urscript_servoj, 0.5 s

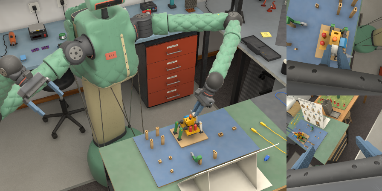R joints 25 73 25 118 -81 94 6, 576 -550 550, 63 38 -67, 47 -88 -6, 110. L joints 96 54 -103 114 -68 61 -51, 681 147 173, -11 -47 -88, -97 24 0, 17. Torso joints 701. Base. Camera 1599 -787 1395, -64 42 -65, 58 81 -4
servoj([0.4374, 1.2780, 0.4368, 2.0601, -1.4065, 1.6344, 0.0970]) # right
rq_move(0) # right
servoj([1.6776, 0.9355, -1.8036, 1.9943, -1.1918, 1.0571, -0.8895]) # left
rq_move(216) # left
set_torso([0.701])
set_base([0.000, 0.000, 0.0000])

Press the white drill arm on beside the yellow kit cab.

servoj([1.6537, 0.9337, -1.8094, 1.9913, -1.2123, 1.0369, -0.8955]) # left
rq_move(255) # left
set_base([0.000, 0.000, -0.0001])
